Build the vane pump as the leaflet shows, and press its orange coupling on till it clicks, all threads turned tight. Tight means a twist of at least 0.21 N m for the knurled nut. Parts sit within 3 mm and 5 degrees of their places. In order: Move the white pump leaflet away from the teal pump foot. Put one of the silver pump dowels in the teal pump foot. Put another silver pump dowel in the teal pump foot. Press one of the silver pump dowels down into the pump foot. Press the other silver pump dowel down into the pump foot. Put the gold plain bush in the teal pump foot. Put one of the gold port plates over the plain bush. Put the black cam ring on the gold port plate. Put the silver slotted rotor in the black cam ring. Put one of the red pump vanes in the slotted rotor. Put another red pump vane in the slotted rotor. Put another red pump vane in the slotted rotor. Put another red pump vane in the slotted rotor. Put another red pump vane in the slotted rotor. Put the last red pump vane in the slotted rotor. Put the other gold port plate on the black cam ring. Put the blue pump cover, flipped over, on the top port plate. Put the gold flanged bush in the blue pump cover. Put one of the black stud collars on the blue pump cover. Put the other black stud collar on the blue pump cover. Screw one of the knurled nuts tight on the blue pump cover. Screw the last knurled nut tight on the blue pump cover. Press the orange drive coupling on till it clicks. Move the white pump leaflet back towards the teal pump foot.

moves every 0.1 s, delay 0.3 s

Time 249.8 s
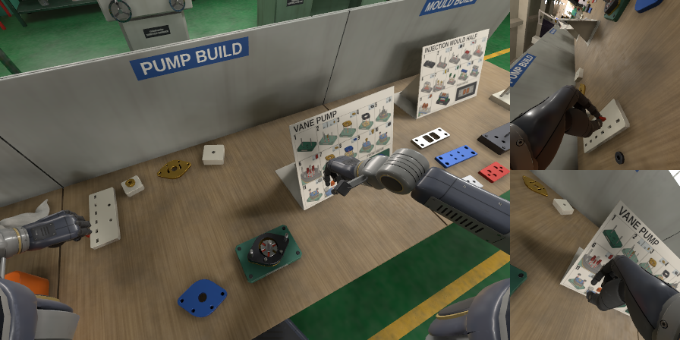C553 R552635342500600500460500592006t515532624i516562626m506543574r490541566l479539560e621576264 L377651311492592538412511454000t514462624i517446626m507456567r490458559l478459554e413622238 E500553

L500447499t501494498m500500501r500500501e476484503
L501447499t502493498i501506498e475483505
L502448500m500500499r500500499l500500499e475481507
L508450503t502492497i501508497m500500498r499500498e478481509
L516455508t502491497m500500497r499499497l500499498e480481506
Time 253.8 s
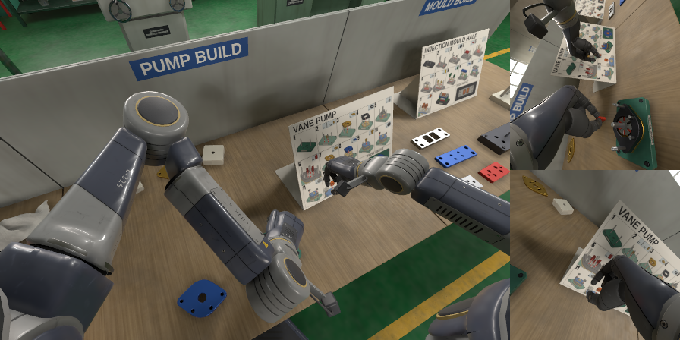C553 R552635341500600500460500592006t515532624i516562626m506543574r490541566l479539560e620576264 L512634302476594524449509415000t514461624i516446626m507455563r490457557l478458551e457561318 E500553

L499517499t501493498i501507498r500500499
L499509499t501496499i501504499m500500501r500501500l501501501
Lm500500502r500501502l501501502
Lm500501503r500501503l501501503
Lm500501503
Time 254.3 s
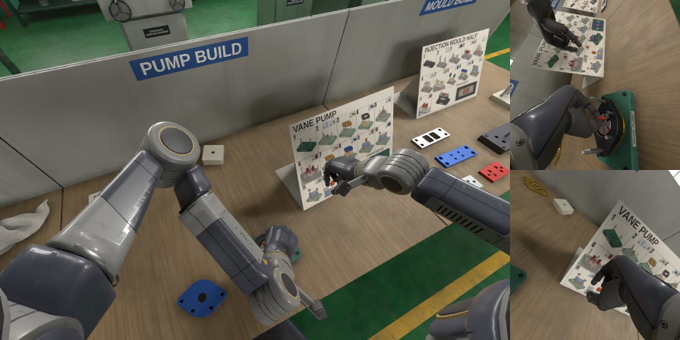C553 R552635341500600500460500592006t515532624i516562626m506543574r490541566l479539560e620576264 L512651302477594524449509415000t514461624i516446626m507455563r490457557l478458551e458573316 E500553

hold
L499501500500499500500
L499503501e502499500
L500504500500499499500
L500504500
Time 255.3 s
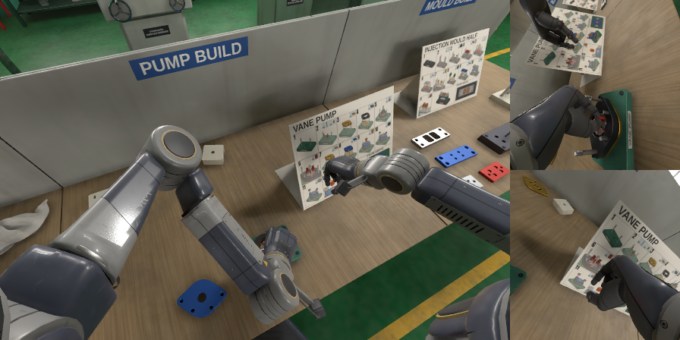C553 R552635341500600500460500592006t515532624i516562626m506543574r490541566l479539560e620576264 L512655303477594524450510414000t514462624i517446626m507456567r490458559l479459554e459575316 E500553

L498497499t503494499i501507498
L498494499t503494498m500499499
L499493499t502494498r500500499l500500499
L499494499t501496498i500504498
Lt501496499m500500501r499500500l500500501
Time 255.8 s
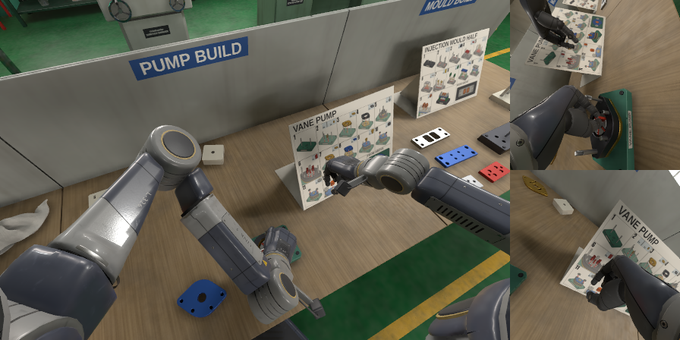C553 R552635341500600500460500592006t515532624i516562626m506543574r490541566l479539560e620576264 L511654303477594524450510414000t514462624i517446626m507456567r490458559l479459554e458575316 E500553

Lr500500501
hold
hold
hold
hold
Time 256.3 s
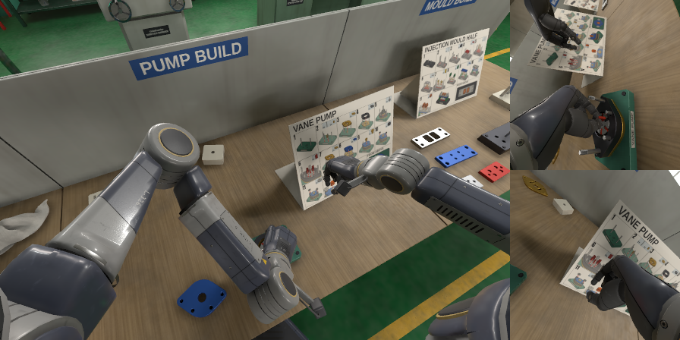C553 R552635341500600500460500592006t515532624i516562626m506543574r490541566l479539560e620576264 L511652303477594524450510414000t514462624i516446625m507456567r490458560l478459554e458574316 E500553

L498500499
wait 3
L499490499
L499479499e499487503
L499468499e497480505
L500461499e496477505
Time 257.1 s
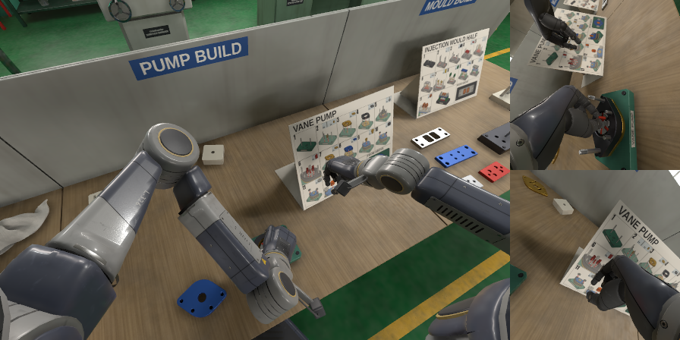C553 R552635341500600500460500592006t515532624i516562626m506543574r490541566l479539560e620576264 L511652303477594524450510414000t514462624i516446625m507456567r490458560l478459555e458574316 E500553

L499454499e494476504
L500452500e492476504
L503470507e493484502
L505495514500500501500e495492501
L507520518
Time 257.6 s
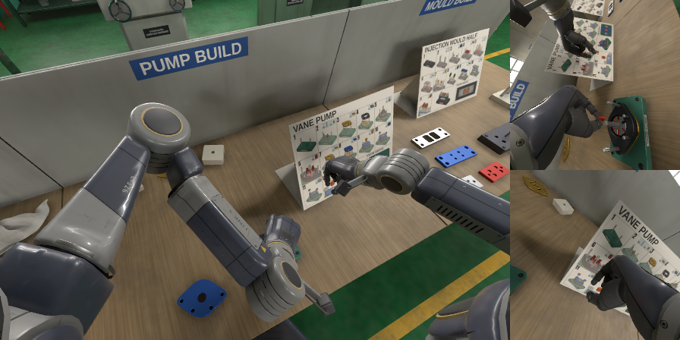C553 R552635341500600500460500592006t515532624i516562626m506543574r490541566l479539560e620576264 L511634302477594524450510414000t514462624i516446625m507456567r490458560l478459555e456564318 E500553

L508537519
L506541515e502518498
L504535510t501495499i501505499
L502526504t501494498i501506498
L500518501t500493498i501507498m500500499r500500499l500500499
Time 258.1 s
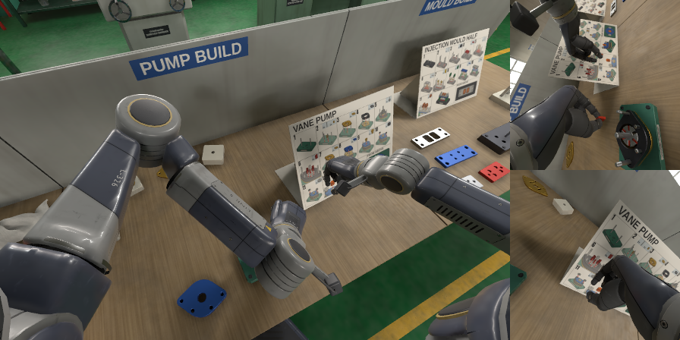C553 R552635341500600500460500592006t515532624i516562626m506543574r490541566l479539560e620576264 L514635310476594524450509414000t514462624i516446625m507456567r490458560l478459555e453563319 E500553

L499509500t501494498m500500498
L499503499t501496499i501504499m500500499
Lm500500501
Lr500500501l501500501
hold
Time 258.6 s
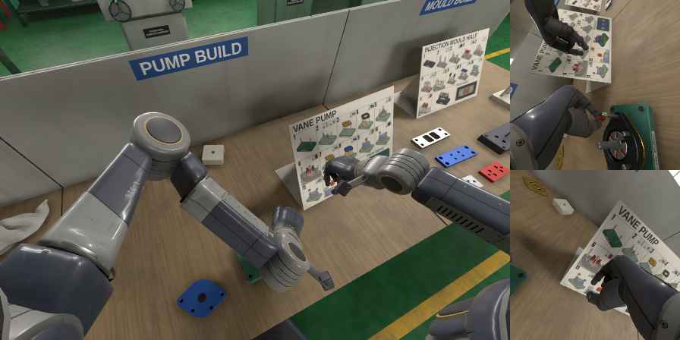C553 R552635341500600500460500592006t515532624i516562626m506543574r490541566l479539560e620576264 L516648314476594524450509414000t513461624i516446626m507456567r490458559l478459554e455569317 E500553

L500499498
L502499497
L503499497
L502499497
L501499497
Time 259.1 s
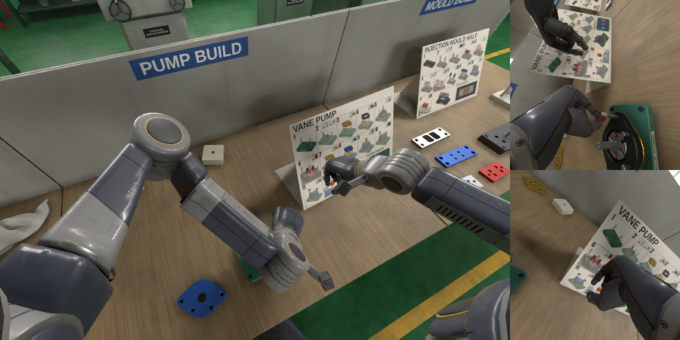C553 R552635341500600500460500592006t515532624i516562626m506543574r490541566l479539560e620576264 L516648313476594524450509414000t514462624i517446626m507456567r490458560l479459555e455569317 E500553

L501500497
L501500498
L501499498
hold
hold
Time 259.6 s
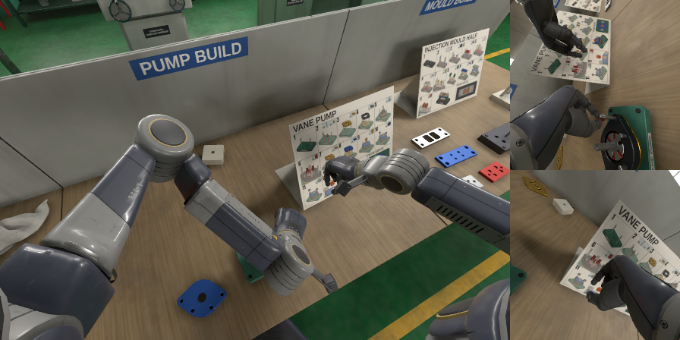C553 R552635341500600500460500592006t515532624i516562626m506543574r490541566l479539560e620576264 L518648312476594524450509414000t514462624i517446626m507456567r490458560l479459555e456570317 E500553

L498500500
L496500501e498496501
L495499502
L495499502
L496500501
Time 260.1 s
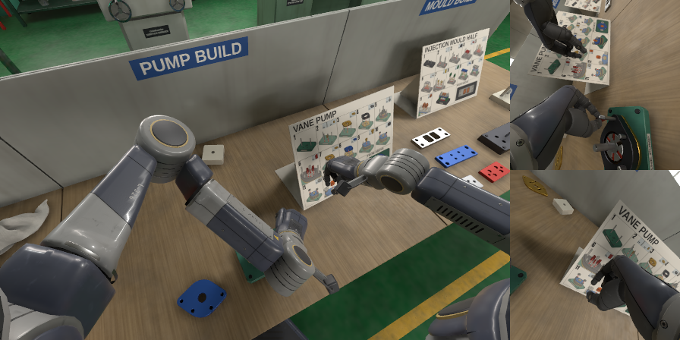C553 R552635341500600500460500592006t515532624i516562626m506543574r490541566l479539560e620576264 L518648312476594524450509414000t513462624i517446626m507456567r490458560l479459555e457570317 E500553

hold
L499499499
hold
L499498499
L499491499
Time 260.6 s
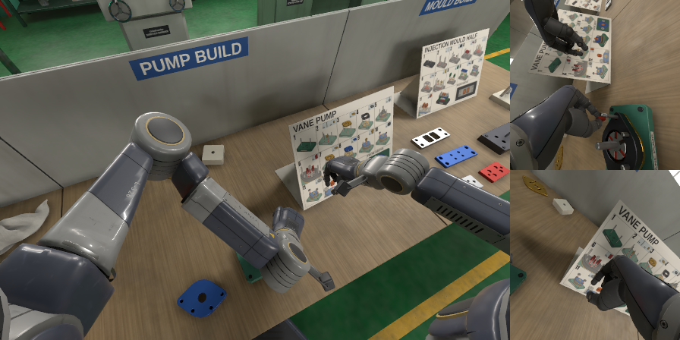C553 R552635341500600500460500592006t515532624i516562626m506543574r490541566l479539560e620576264 L516648313476594524450509414000t514462624i517446626m507456567r490458560l479459555e455569317 E500553

L499483499
L499475499e496485503
L498469498e497480503
L496465492501501500500
L493467485501501501500
L489487476
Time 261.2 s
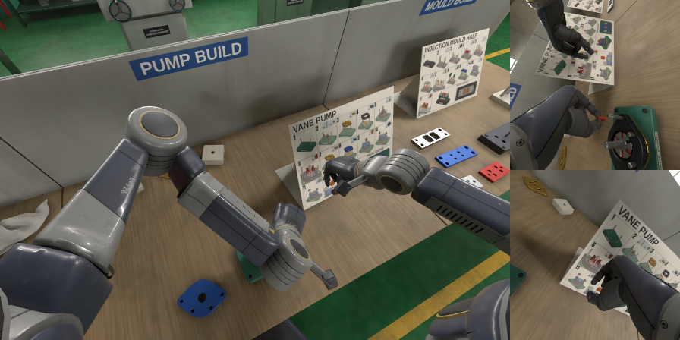C553 R552635341500600500460500592006t515532624i516562626m506543574r490541566l479539560e620576264 L516641313477594524450509414000t514462624i517446626m507456567r490458560l479459555e454565318 E500553

L487511471501500502500t502495498i500505498e513512498
L491529480t502496499e514519496
L496538493m500501500e509519496
L498536499i501504499
L499529499
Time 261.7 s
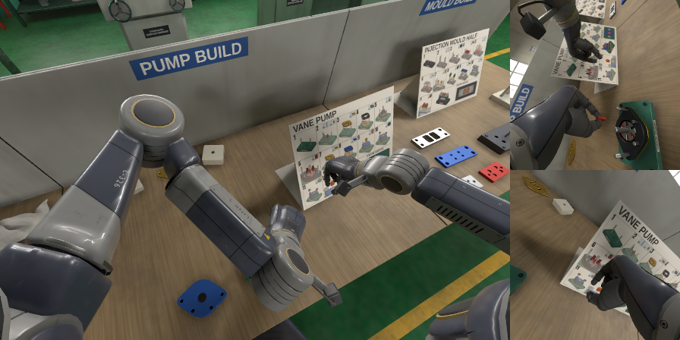C553 R552635341500600500460500592006t515532624i516562626m506543574r490541566l479539560e620576264 L513631306476594525449510415000t514462624i517446626m507456567r490458560l479459555e456562318 E500553

L499522498
L499515499
L499507499
hold
hold
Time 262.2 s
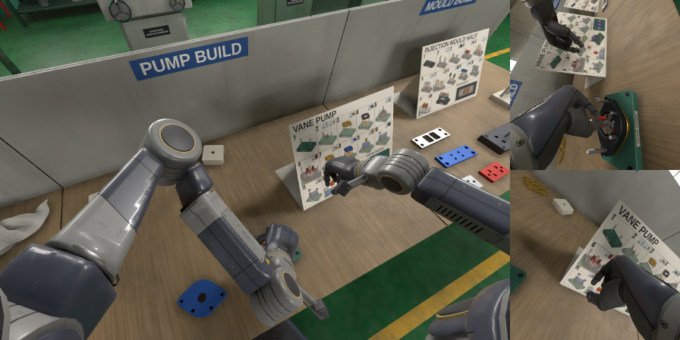C553 R552635341500600500460500592006t515532624i516562626m506543574r490541566l479539560e620576264 L511650302475593526449510415000t514462624i517446626m507456567r490458560l479459555e459572316 E500553

hold
L500503499
L500506499
L500506499e504500499
L500504499e503499500
L499503499
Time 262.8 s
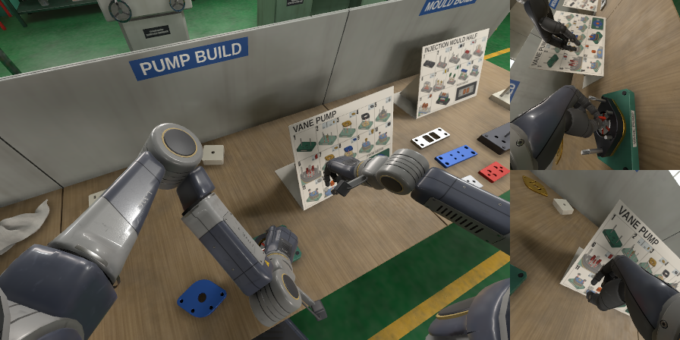C553 R552635341500600500460500592006t515532624i516562626m506543574r490541566l479539560e620576264 L511652302475593526449510415000t514462624i517446626m507456567r490458560l479459555e459574316 E500553

L499503499499500500500
L499502499
L499501499500500500500
hold
hold
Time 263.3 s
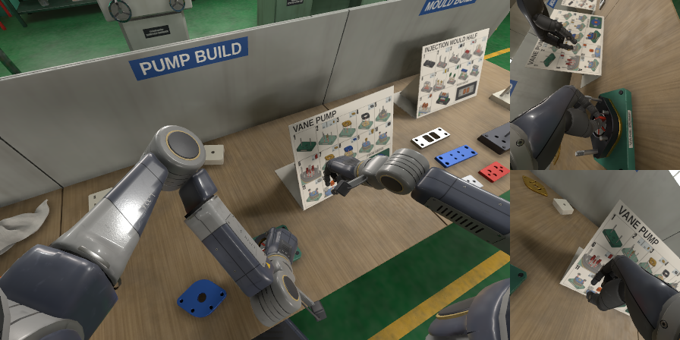C553 R552635341500600500460500592006t515532624i516562626m506543574r490541566l479539560e620576264 L512655302475593525449509415000t514462624i517446626m507456567r490458560l479459555e460574315 E500553

L498499499
hold
hold
hold
Lt500498499i500502499
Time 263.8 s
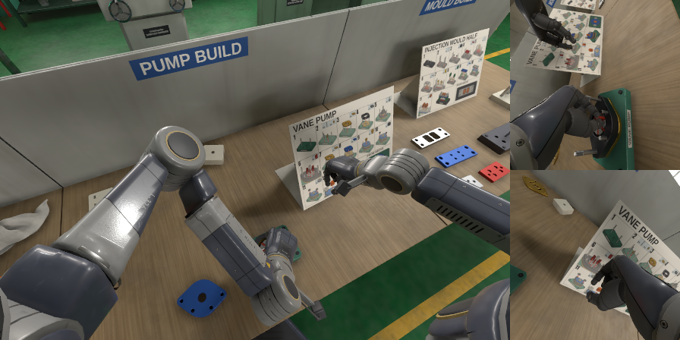C553 R552635341500600500460500592006t515532624i516562626m506543574r490541566l479539560e620576264 L511655302475593525449509415000t514462624i517446626m507456567r490458560l479459555e460575315 E500553

Lt499500500i500501500
Lt500502500i500498500
Lt501503500i500497500
Lt501504500i500496500
Lt500504500i499494500m500500502r500501501l500501501
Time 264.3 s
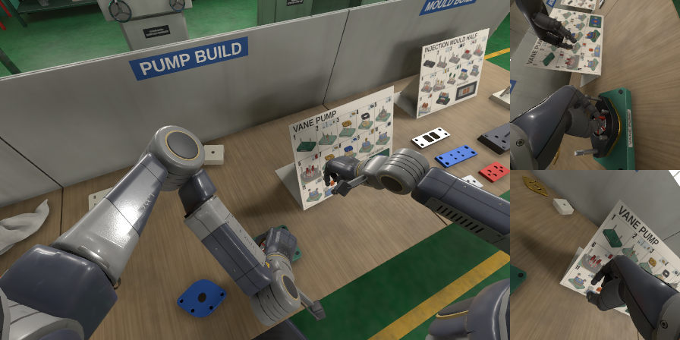C553 R552635341500600500460500592006t515532624i516562626m506543574r490541566l479539560e620576264 L511655302475593525449509415000t514462624i516445626m507456567r490458560l479459555e460575315 E500553

Lm500501503r500500502l500500502
Lt500501500i499498500m500500505r500500503l500500502
Lm500501503r499500503l500500502
Lt501500500m500500502l500500502
Lm499499502r500500502
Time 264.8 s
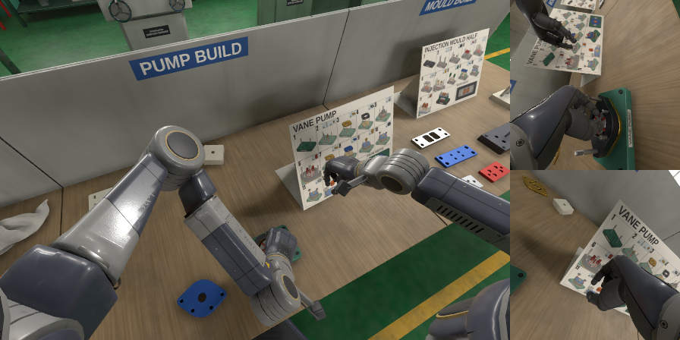C553 R552635341500600500460500592006t515532624i516562626m506543574r490541566l479539560e620576264 L511655302475593525449509415004t514467624i516439626m507457569r490459561l479460556e460575315 E500553

Ll500500501
Lr500501501
Lr500501501
Ll501501501
hold
L499493499
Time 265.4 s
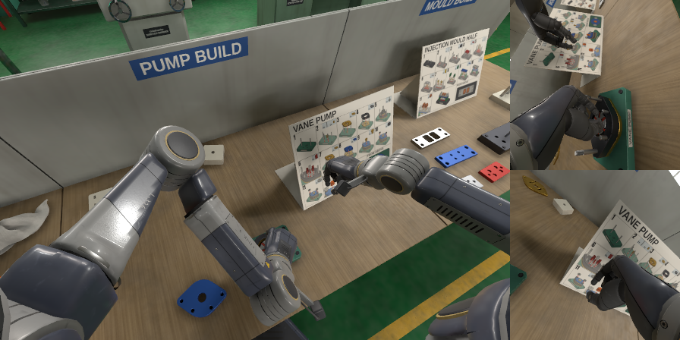C553 R552635341500600500460500592006t515532624i516562626m506543574r490541566l479539560e620576264 L511655302475593525449509415005t515468624i515439626m506456574r490460566l478460559e460575315 E500553

L499483500
L495472503500499500500e491483506
L489462508500497499500e482477508
L478464518499494497500e467473508
L463476531499489496500e448474507
L453487539499487495500e436478501
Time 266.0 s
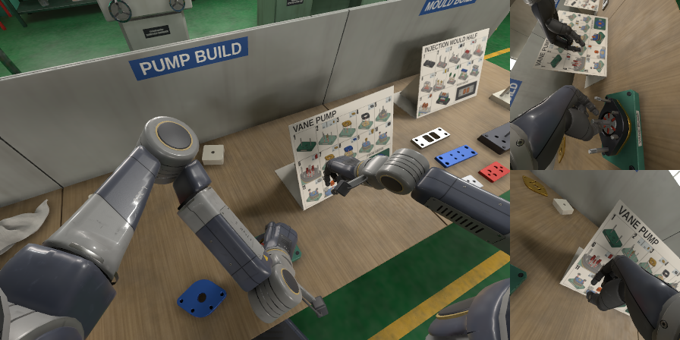C553 R552635341500600500460500592006t515532624i516562626m506543574r490541566l479539560e620576264 L510646304475594525450509414005t515468624i515439626m506456574r490460566l479461559e458571317 E500553

L449495542498486495500e432482493
L449498543498485495500e434482487
L449499543499485494500e440482481
L449500542499486494500e446482477
L449499543498486495500
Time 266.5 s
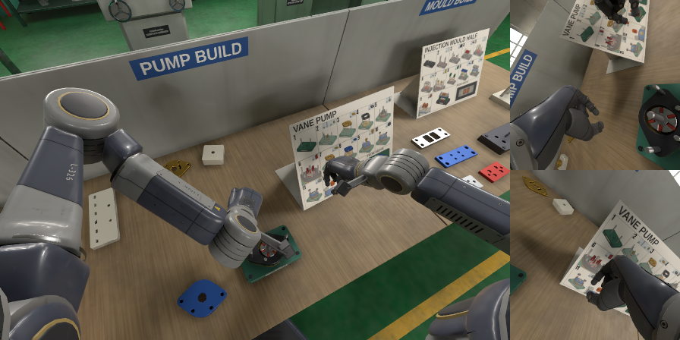C553 R552635341500600500460500592006t515532624i516562626m506543574r490541566l479539560e621576264 L488637322478596516471510405005t515468624i515439626m506456574r490460566l479461559e429558317 E500553

L448499543498485495500
L449499543499485494500e468491476
L449499543499486494500e476492479
L449499543498486494500e482494483
L449499543499485495500e489497489
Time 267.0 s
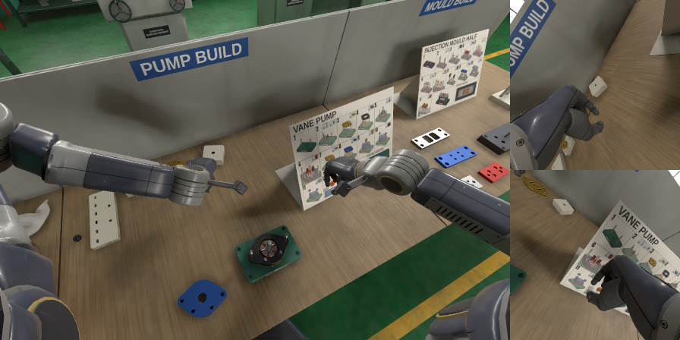C553 R552635341500600500460500592006t515532624i516562626m506543574r490541566l479539560e621576264 L459637346485599508500508400005t515468624i515439626m506456574r490460566l479461559e401550304 E500553

L449499543499485495500e494500494
L451504541499486495500e496507497
L455513538499487495500e501515503
L465524528499490496500e504522506
Re500500501 L479533516500494498500e507527508
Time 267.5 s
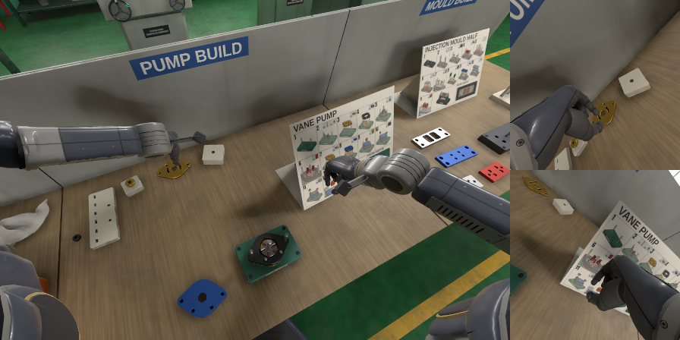C553 R552635341500600500460500592006t515532624i516562626m506543574r490541566l479539560e621576264 L431637370495600502528503404005t515468624i515439626m506456574r490460566l479461559e392546296 E500553

L492534506
L498526501
L501516499
hold
hold
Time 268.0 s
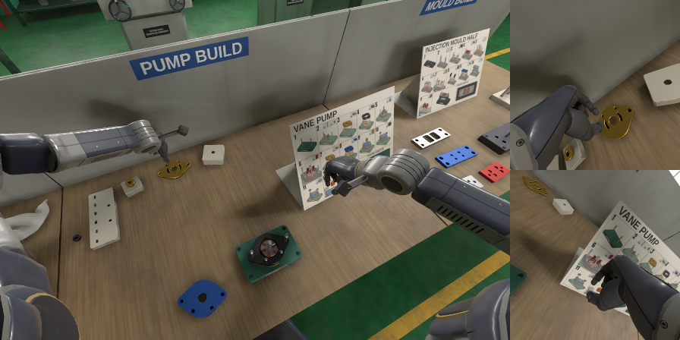C553 R552635341500600500460500592006t515532624i516562626m506543574r490541566l479539560e621576264 L418652381500600500540500408005t515468624i515439626m506456574r490460566l479461559e394558298 E500553

hold
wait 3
L501499499
hold
hold
hold
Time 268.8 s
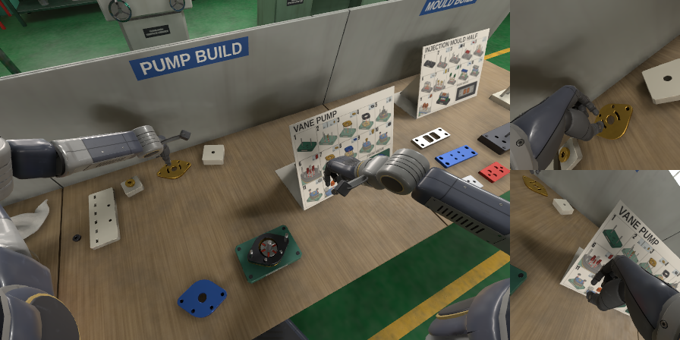C553 R552635341500600500460500592006t515532624i516562626m506543574r490541566l479539560e621576264 L418655381499600500540501408005t515468624i515439626m506456574r490460566l479461559e395561298 E500553

Lt500508500i500492499
Lt500516500i500484499
Lt500523500i500477500
Lt500525500i499475500
Lt500523500i500478500
Li500487500
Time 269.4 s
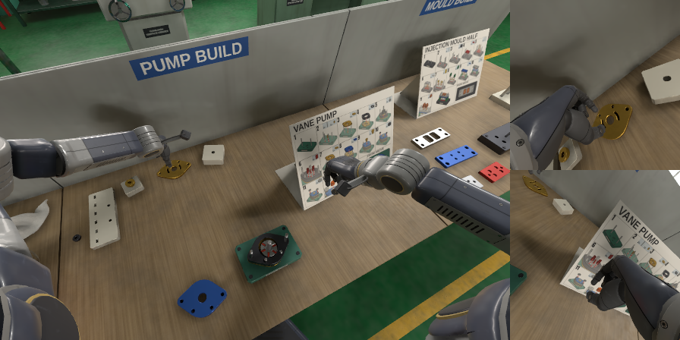C553 R552635341500600500460500592006t515532624i516562626m506543574r490541566l479539560e621576264 L418654381499600500540501408017t515475624i516431625m506456574r490460566l479461559e395561298 E500553

hold
Lt500501500
hold
hold
hold
hold
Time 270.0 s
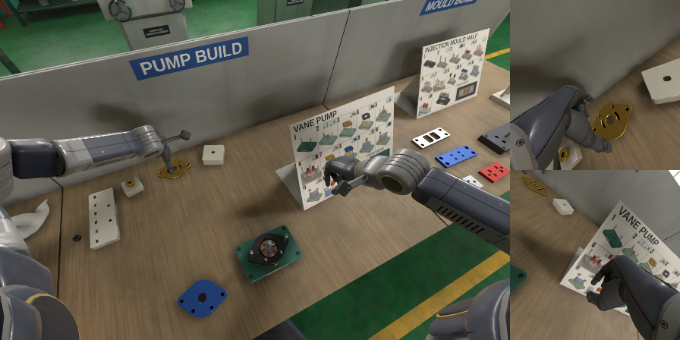C553 R552635341500600500460500592006t515532624i516562626m506543574r490541566l479539560e621576264 L418654381499600500540501408062t515506625i515401626m506456574r490460566l479461559e395561298 E500553

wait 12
L500503499
L500511501500499500500
L500518502e509513506
L501522503500499499500e511515507
L501522502
L501518501500499500500
L500514500
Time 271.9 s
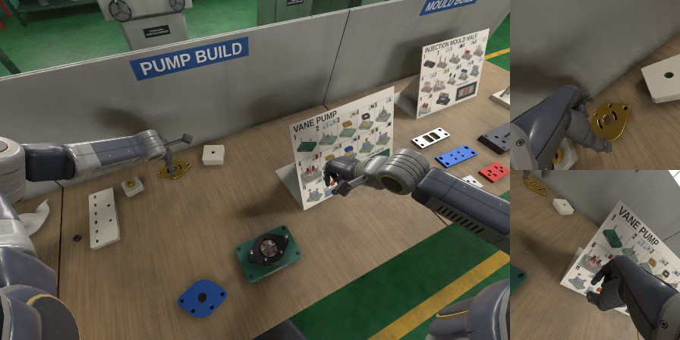C553 R552635341500600500460500592006t515532624i516562626m506543574r490541566l479539560e621576264 L418659382500600500541500409062t515505625i515401626m506456574r490460566l479461559e396564300 E500553

L500512499
L500509499
hold
Lt500498500i500501500
Lt500492502i500508502m500500499r500500499l500500499
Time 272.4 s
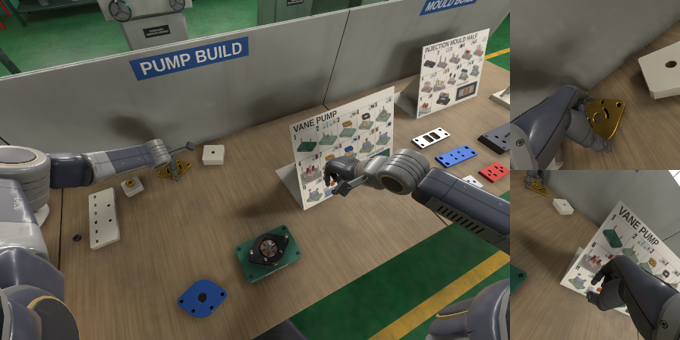C553 R552635341500600500460500592006t515532624i516562626m506543574r490541566l479539560e621576264 L418670383500600500542500409062t515505625i515401626m506456574r490460566l479461559e400572301 E500553

Lt500485502i500514502m501500497r500500497l500500497
Lt501477502i501522502
Lt501472501i501526501m500500497r500500497l501499497
Lm500500497r500500497
Li501526501m500500497r500500497l501499498
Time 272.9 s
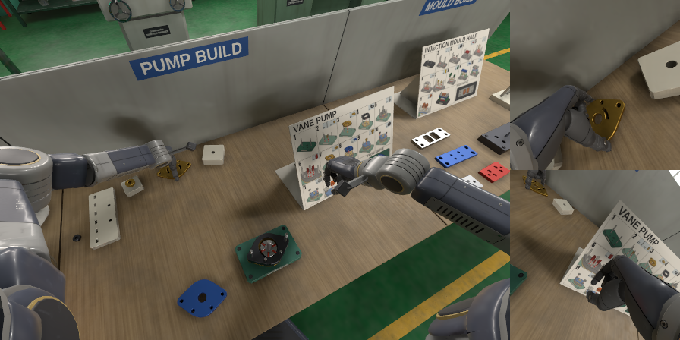C553 R552635341500600500460500592006t515532624i516562626m506543574r490541566l479539560e621576264 L418670383500600500542500409060t515504625i515403626m506456573r490460565l479461558e400572301 E500553

Lm500500497r500500497l500500498
hold
Lm500500497r500499497l500500498
hold
Lm500500497l500499498
hold
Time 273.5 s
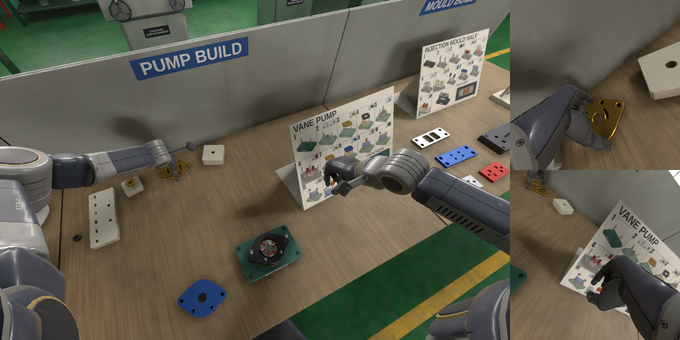C553 R552635341500600500460500592006t515532624i516562626m506543574r490541566l479539560e621576264 L418670383500600500542500409058t514503625i514404626m506456567r490460559l479460554e400572301 E500553

Lm500499498r499499499l500499499
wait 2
L500500498t501478501i502521502r500498499
L500499498t500482501i501517502
Lt500485501i501515502
Lt500487501i501513502
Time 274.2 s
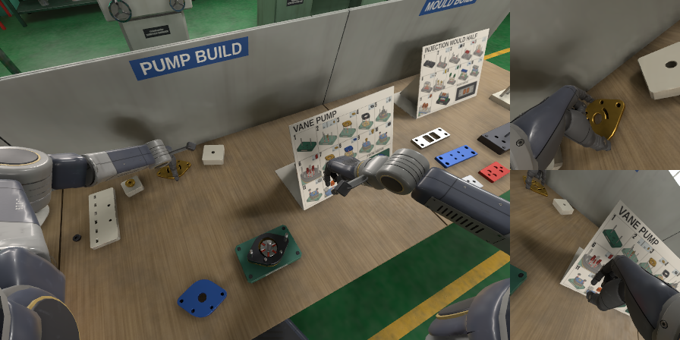C553 R552635341500600500460500592006t515532624i516562626m506543574r490541566l479539560e621576264 L418670383500600500542500409058t515503625i514404626m506455563r490458556l478458551e400572301 E500553

L500499498t500490501i500511501
L501500497t500492501i500509501
Lt500494501i500507501
Lt500496501i500505501m500500501
Lt500498500i500504501m500501502r500501502l501500501
L500500499t500499500i500503501m500501503r500501503l501501502
Li500503501m500501503r500501503l501501503
Lt500497501i500505501m500500504r500501503l500501503
